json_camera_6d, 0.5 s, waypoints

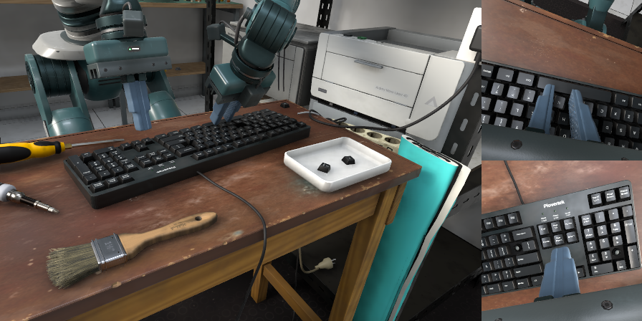R -153 -59 531, 12 95 27, -76 27 -59, 0. L -36 -87 661, -39 53 76, 77 -27 58, 20. Base. Camera 289, 7 -87 -49
{"right": {"position": [-0.153, -0.059, 0.531], "rotation": [0.632, 0.136, -0.763, -0.765, 0.267, -0.586], "gripper": 0.000}, "left": {"position": [-0.036, -0.087, 0.661], "rotation": [-0.514, -0.803, 0.301, 0.766, -0.272, 0.582], "gripper": 0.020}, "base": [0.000, 0.000, 0.000]}

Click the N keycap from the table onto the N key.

{"right": {"position": [-0.153, -0.060, 0.531], "rotation": [0.632, 0.135, -0.763, -0.765, 0.267, -0.586], "gripper": 0.000}, "left": {"position": [-0.036, -0.089, 0.659], "rotation": [-0.491, -0.811, 0.318, 0.788, -0.257, 0.559], "gripper": 0.000}, "base": [0.000, 0.000, -0.001]}
